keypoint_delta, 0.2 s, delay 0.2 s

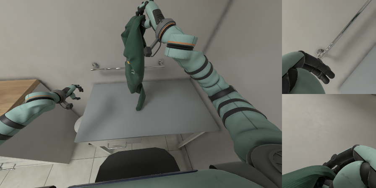R -1 90 440, -48 34 81, -18 -94 30, 2, tips 17 34 102, 22 48 105, 4 48 105. L -365 437 360, 3 94 34, -7 35 -94, 35, tips 13 -16 104, 18 -63 106, 3 -63 105. Base. Head -6 49. Camera 881, 0 77 64, 100 0 0

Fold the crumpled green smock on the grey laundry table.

R500500499499495502500503499t500521490i494483492m500490495 L500500500500498503499501495t500500500 B500500500 E501500
